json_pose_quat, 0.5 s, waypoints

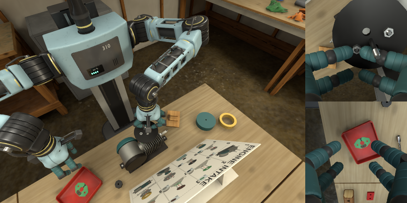R 411 -266 216, 0 0 -100, 100 0 0, 41, tips 18 -29 131, 19 29 131, -19 28 131, -19 -29 131. L 431 36 179, 0 0 -100, -52 -86 0, 7, tips 19 12 109, 19 -11 109, -19 -11 109, -19 11 109. Base. Camera 706 -87 723, -54 28 -79, 54 84 -7
{"right": {"position": [0.411, -0.266, 0.216], "rotation": [0.001, -0.707, -0.707, -0.001], "gripper": 0.041, "thumb": [0.018, -0.029, 0.131], "index": [0.019, 0.029, 0.131], "middle": [-0.019, 0.028, 0.131], "ring": [-0.019, -0.029, 0.131]}, "left": {"position": [0.431, 0.036, 0.179], "rotation": [0.001, -0.963, 0.269, 0.000], "gripper": 0.007, "thumb": [0.019, 0.012, 0.109], "index": [0.019, -0.011, 0.109], "middle": [-0.019, -0.011, 0.109], "ring": [-0.019, 0.011, 0.109]}, "base": [0.000, 0.000, 0.000]}

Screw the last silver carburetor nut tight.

{"right": {"gripper": 0.042, "middle": [-0.019, 0.029, 0.131]}, "left": {"position": [0.430, 0.035, 0.179], "rotation": [0.000, -0.970, 0.245, 0.001], "gripper": 0.001, "thumb": [0.019, 0.007, 0.109], "index": [0.019, -0.006, 0.109], "middle": [-0.019, -0.006, 0.109], "ring": [-0.019, 0.006, 0.109]}}
